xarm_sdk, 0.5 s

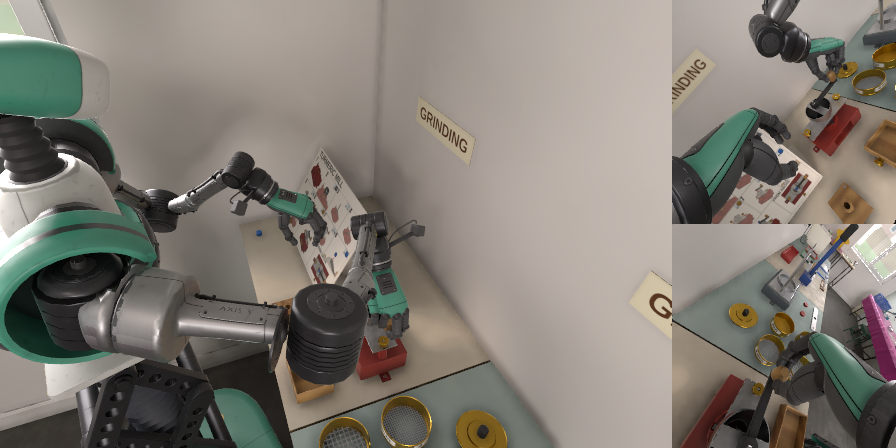R 466 -285 204, 0 3 -100, -25 -97 -3, 18, tips 15 30 124, 24 63 125, 6 64 125, -10 43 55, -22 42 51. L 409 -32 286, 11 -8 -99, -79 60 -14, 35, tips 15 -22 124, 24 -72 125, 6 -72 125, -10 -40 66, -22 -39 60. Base. Camera 95 -657 906, 42 65 -64, 83 -55 -2
right.set_servo_cartesian([466.4, -284.8, 203.6, -178.3, 0.2, -14.8])
right.set_gripper_position(163)
right.move_thumb(14.9, 30.3, 123.9)
right.move_index(23.7, 63.4, 124.6)
right.move_middle(5.9, 64.1, 124.7)
right.move_ring(-9.9, 43.1, 55.5)
right.move_little(-22.0, 42.4, 50.5)
left.set_servo_cartesian([409.1, -32.1, 286.3, -172.1, -0.1, -127.0])
left.set_gripper_position(312)
left.move_thumb(15.3, -21.6, 124.3)
left.move_index(23.8, -71.7, 125.4)
left.move_middle(6.3, -71.8, 125.4)
left.move_ring(-9.8, -40.1, 65.9)
left.move_little(-21.6, -39.0, 59.6)
base.move(0.0, 0.0, 0.0)

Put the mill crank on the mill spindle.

right.set_servo_cartesian([466.3, -284.9, 203.6, -178.3, 0.2, -14.8])
right.set_gripper_position(233)
right.move_thumb(14.8, 24.9, 124.1)
right.move_index(24.6, 68.6, 124.7)
right.move_middle(5.9, 69.8, 125.2)
right.move_ring(-9.9, 42.1, 56.5)
right.move_little(-21.9, 41.0, 51.4)
left.set_servo_cartesian([408.9, -32.2, 286.4, -172.1, -0.1, -127.0])
left.set_gripper_position(311)
left.move_thumb(15.1, -21.0, 124.5)
left.move_middle(6.3, -71.7, 125.3)
left.move_ring(-9.9, -40.1, 65.4)
left.move_little(-21.6, -39.7, 58.8)
